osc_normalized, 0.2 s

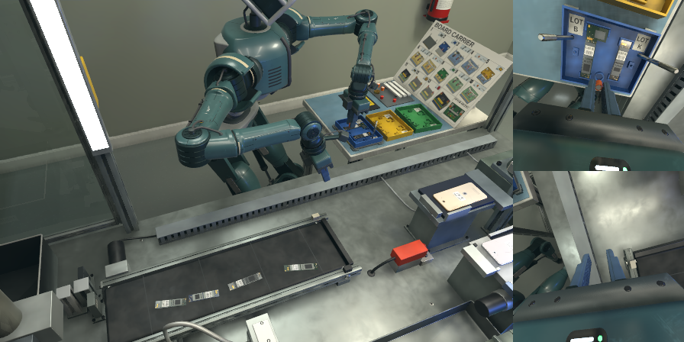R 392 -286 110, 25 23 -94, 66 -75 0, 29. L 389 94 45, 0 0 -100, 71 -70 0, 13. Base. Camera 555 -1099 894, -31 65 -69, 90 43 -1

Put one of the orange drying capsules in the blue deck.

[-0.071, -0.288, -0.016, 0.004, 0.005, -0.017, 0.47, 0.000, -0.001, -0.055, 0.000, 0.000, 0.000, 0.85, 0.000, 0.000, 0.000]
